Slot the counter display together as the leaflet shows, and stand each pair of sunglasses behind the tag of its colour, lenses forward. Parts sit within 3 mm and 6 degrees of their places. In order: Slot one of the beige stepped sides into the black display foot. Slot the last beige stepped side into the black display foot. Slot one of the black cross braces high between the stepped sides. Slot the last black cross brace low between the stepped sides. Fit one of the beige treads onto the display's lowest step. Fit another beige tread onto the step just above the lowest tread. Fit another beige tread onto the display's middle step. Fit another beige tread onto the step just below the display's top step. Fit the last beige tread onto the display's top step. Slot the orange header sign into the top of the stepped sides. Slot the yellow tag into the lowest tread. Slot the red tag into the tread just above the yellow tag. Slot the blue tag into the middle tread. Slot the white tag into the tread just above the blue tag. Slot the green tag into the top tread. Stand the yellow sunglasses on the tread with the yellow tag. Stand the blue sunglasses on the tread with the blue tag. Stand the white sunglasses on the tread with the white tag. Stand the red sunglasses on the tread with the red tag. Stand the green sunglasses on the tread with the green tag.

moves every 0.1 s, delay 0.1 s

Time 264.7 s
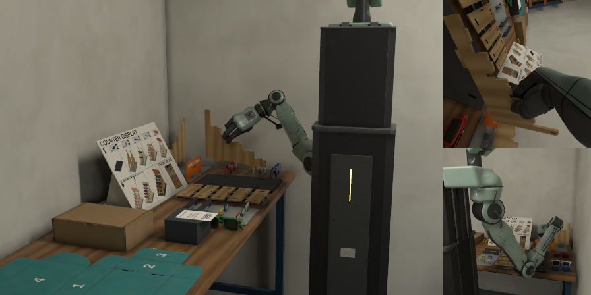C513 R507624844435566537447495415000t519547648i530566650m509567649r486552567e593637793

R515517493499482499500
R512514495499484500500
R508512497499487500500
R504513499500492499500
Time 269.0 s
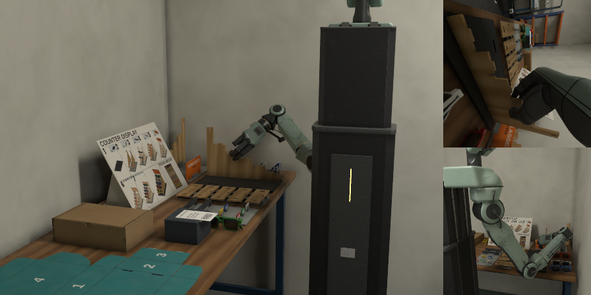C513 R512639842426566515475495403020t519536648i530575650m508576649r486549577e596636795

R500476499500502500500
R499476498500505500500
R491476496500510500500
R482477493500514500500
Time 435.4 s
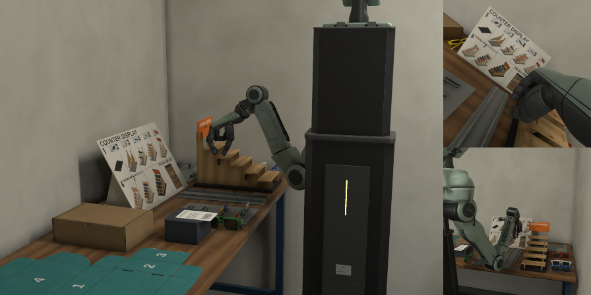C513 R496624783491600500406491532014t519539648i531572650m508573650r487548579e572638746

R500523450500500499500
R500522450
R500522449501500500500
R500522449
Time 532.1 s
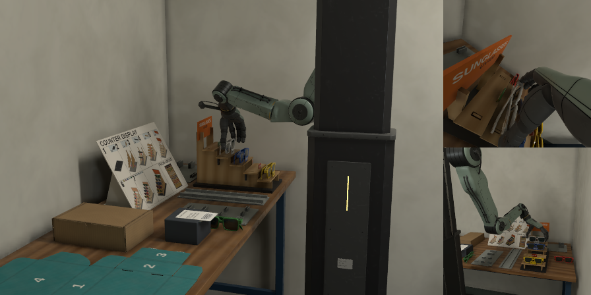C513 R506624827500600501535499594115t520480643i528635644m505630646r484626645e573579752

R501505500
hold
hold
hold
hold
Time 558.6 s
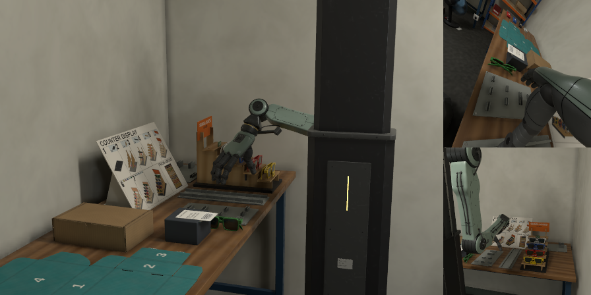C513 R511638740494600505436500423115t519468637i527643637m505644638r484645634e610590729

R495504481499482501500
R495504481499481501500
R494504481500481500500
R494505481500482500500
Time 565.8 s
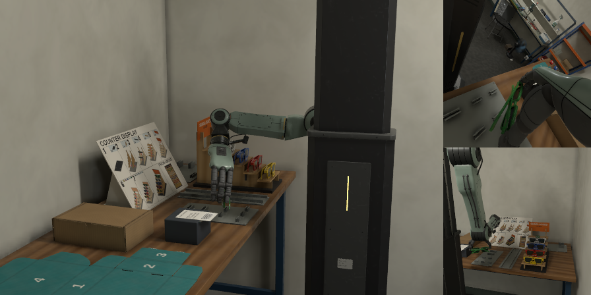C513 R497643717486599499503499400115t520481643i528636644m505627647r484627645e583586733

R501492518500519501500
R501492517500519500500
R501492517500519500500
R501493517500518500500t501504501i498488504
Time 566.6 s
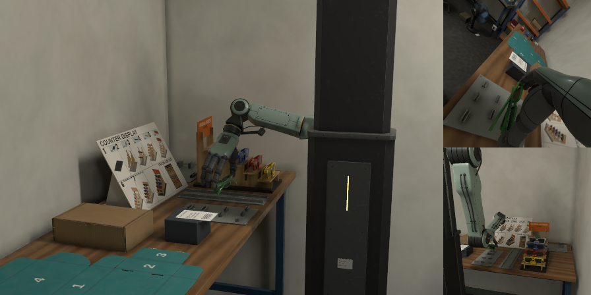C513 R498635733488599507447499415115t521480643i527635644m505627647r484627645e598589733

R502492515500518500500t499505502i500489504
R502491515501518500500
R502491515501519500500
R501491514500519501500
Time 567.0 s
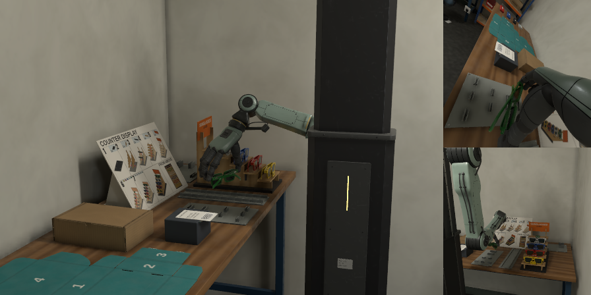C513 R499632740491599510425500434115t520480643i527635644m505627647r484627645e604590731

R501491514500518501500
R502491514500518500500
R502490514501519500500
R502491514501519500500
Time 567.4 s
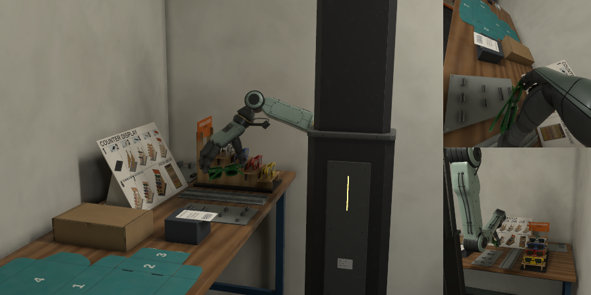C513 R499628747493599512409499459115t520480643i527635644m505627647r484627645e608590730

R502491514500518500500
R502490514500518500500
R501490515501519500500
R501491516501519500500
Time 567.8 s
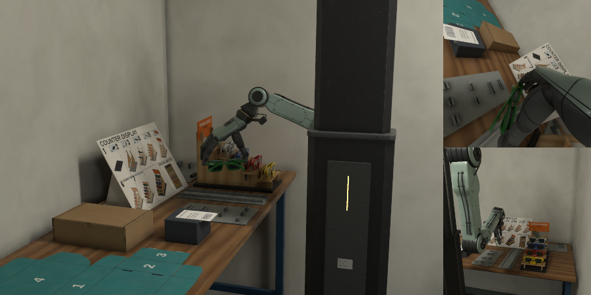C513 R500623753497599513401499487115t520480643i527635644m505627647r484627645e610590729

R501492516500518500500t498506501i500489504
R500492516500518500500
R500492518501519500500
R500492519501519500500
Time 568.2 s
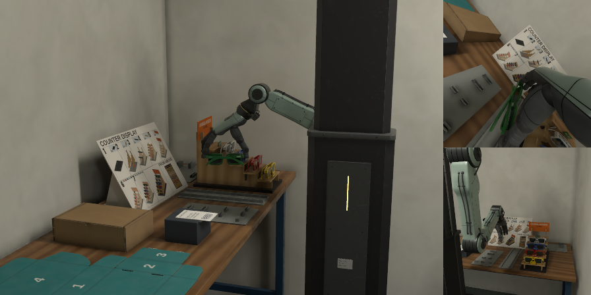C513 R501620761501599513401499516115t519481643i528636644m505627647r484627645e609590729

R500492520501519500500
R499492521501518500500t500505501
R499493521500518500500
R499493522500519500500
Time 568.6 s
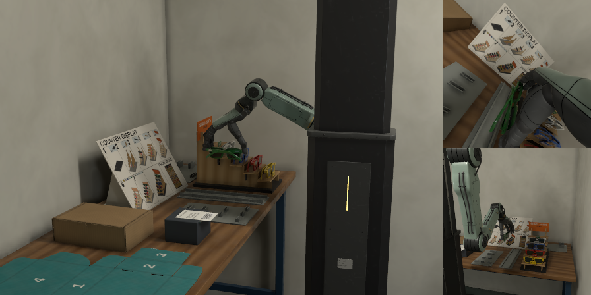C513 R501617769504599513408499540115t519481643i528636644m505627647r484627645e606590730

R498493524501519499500
R498493525501518499500
R497494526500518500500
R497494527500519500500t501505501
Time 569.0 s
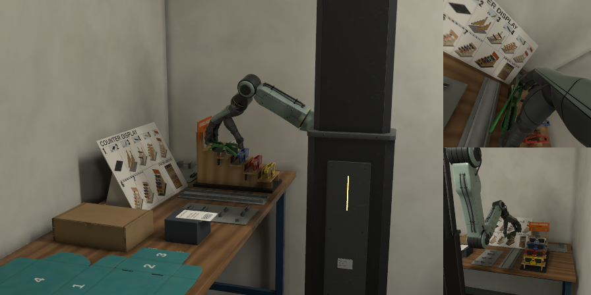C513 R500614781508599510426499568115t519481643i528636644m505627647r484627645e596589733

R497494528501519500500
R496495529501519500500
R496495531501518500500
R496495532501518500500
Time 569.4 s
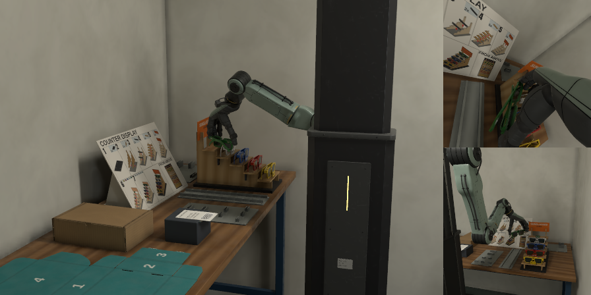C513 R498611794511599508449499586115t520481643i528636644m505627647r484627645e586586738

R495496533501519500500
R495496533500519500500
R495497533500518500500
R495497533501518500500
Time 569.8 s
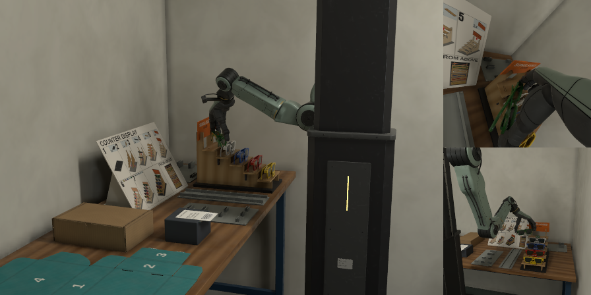C513 R496610809513599504476499597115t520481643i528636644m505627647r484627645e575581745

R495497532501519499500
R495498531501519500500
R495499529501518500500
R496500527501517500500
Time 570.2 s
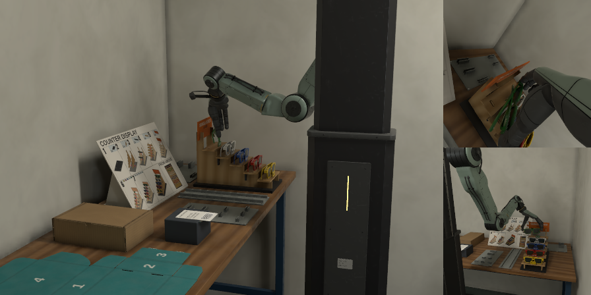C513 R494609822514599501505499600115t520481643i528636644m505627647r484627645e563574753

R496501523500516500500
R497503518500515500500
R498504513501512500500
R499506507501509500500
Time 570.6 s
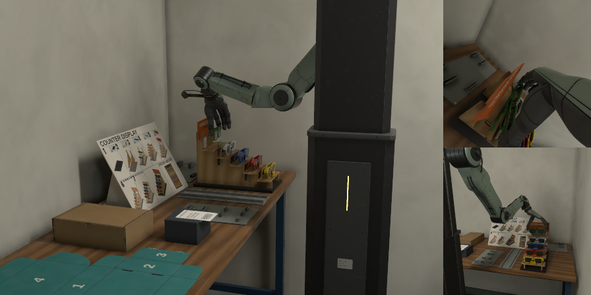C513 R492611831514599497528499596115t520481643i528636644m505627647r484627645e555566760

R500511503500506500500
R500515500500504500500
R500510500
hold
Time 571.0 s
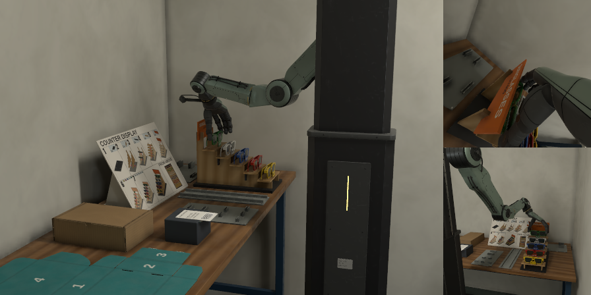C513 R492616832514599496534498594115t520481643i528636644m505627647r484627645e553564761

hold
hold
Rt501504501i498488504
hold
R500500500
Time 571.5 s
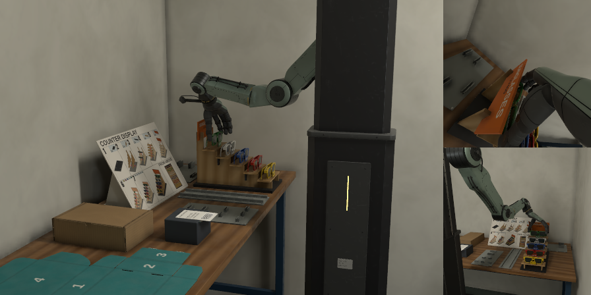C513 R492616832514599497534498594115t520480643i527635644m505627647r484627645e553564761

hold
Rt499505501
R501503500
R501505500501500500500
R501506500
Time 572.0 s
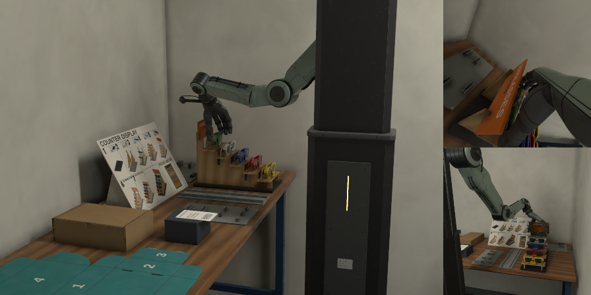C513 R493617832514599497534498594115t521480643i527635644m505627647r484627645e553564761

R500505499
Rt498505501i501489504
hold
hold
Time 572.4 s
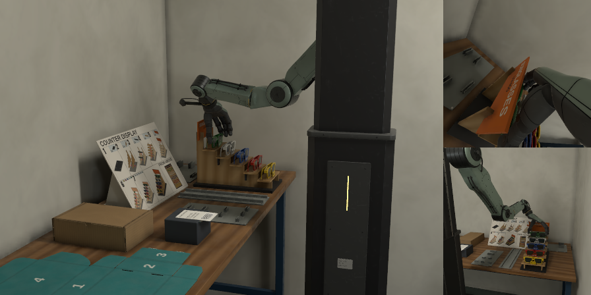C513 R493618832514599497534498594115t520480643i527635644m505627647r484627645e553564761

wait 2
Rt499503501i499494502
Rt501500500i500500501
Rt500499500i500501500m500501500r500501500
Rt500499499i500500499m500501499r500501499
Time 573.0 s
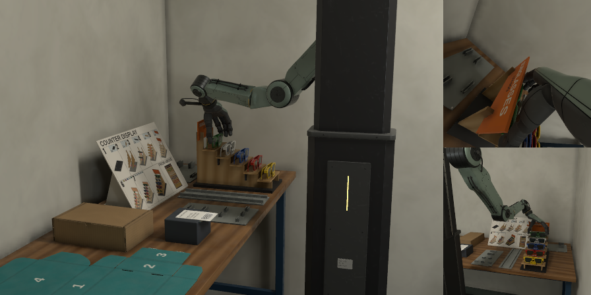C513 R493618832514599497534498594115t519480643i528638644m505627647r484627645e553564761

Rt499499499i500502498m500502499r500502499
Rt497499499i500505497m500502499r500502499
Rt501496497i501506495m500506497r500506497
Rt501491495i500504493m500512493r500512492
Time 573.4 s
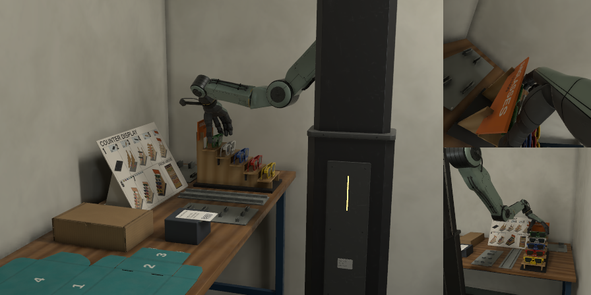C513 R493618832514599498534497594115t518476641i528639643m505631646r484630644e553564761

Rt502491495i500509491m500512493r500509493
Ri499504495m500509495r500508494
Rt500499500i500502499r500507495
Rm500502499
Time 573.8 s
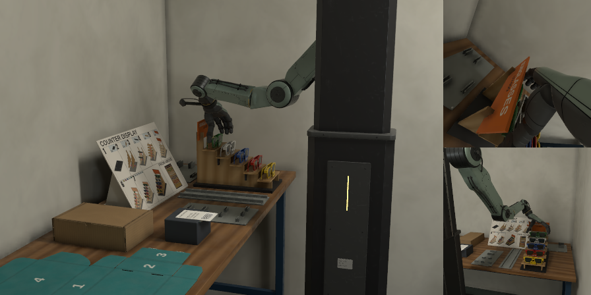C513 R493618832514599497534498594115t519468637i527645636m505643639r484640636e553564761

Rr500503498
Ri500499501
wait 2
R501485500
R503471499
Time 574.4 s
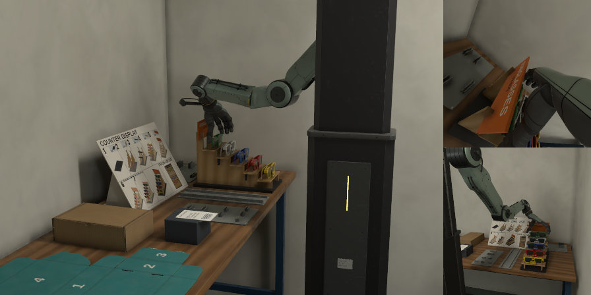C513 R493618831514599497534498594115t519468637i528643637m505644638r484644633e553564761

R514468497
R527471494
R531480491
R530492489
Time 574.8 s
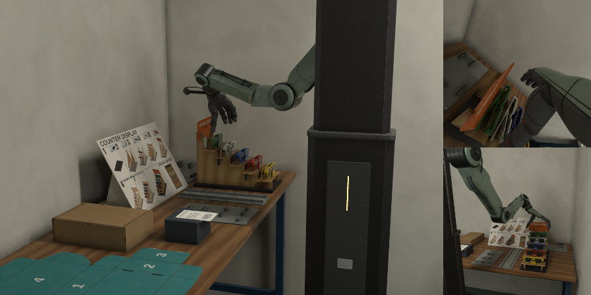C513 R500604830513599498534497594115t519468637i528643637m505644638r484644633e560570759

R520499491
R508501496
hold
hold
